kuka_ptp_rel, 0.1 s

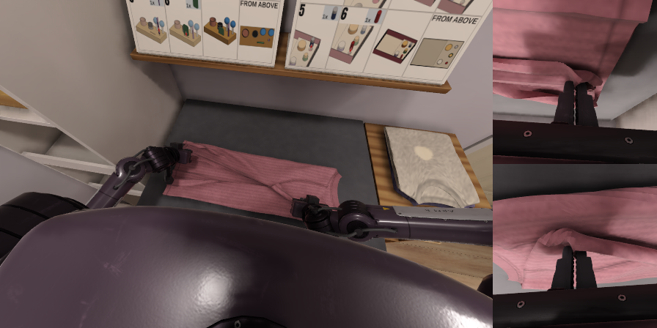R joints 71 55 -128 133 -14 -70 -56, 330 -157 36, 54 -1 -84, 1 100 0, 3. L joints -28 38 7 115 -27 -40 -129, 454 339 30, 64 0 -77, 1 100 0, 2. Torso joints 769. Base. Head 11 62. Camera 117 13 660, 46 9 -88, 20 -98 0

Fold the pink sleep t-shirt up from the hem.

R: PTP_REL {A1 -2.15, A2 1.23, A3 3.47, A4 0.75, A5 -2.59, A6 -0.36, A7 0.26}
R: GRIP(0.0)
L: PTP_REL {A1 -0.06, A2 -0.25, A3 0.67, A4 0.40, A5 -0.83, A6 -0.26, A7 0.25}
L: GRIP(0.8)
